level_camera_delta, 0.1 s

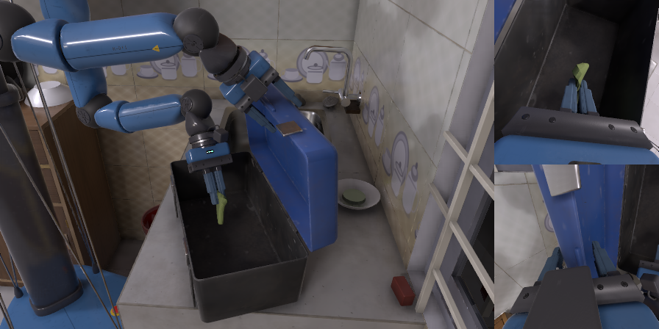R 66 301 684, 67 72 19, -69 70 -19, 58. L -67 528 713, 24 81 -54, -92 0 -40, 8. Camera 616, 0 52 85, 100 0 0

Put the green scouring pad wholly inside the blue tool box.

R500501500500500500499 L508528481500500500498
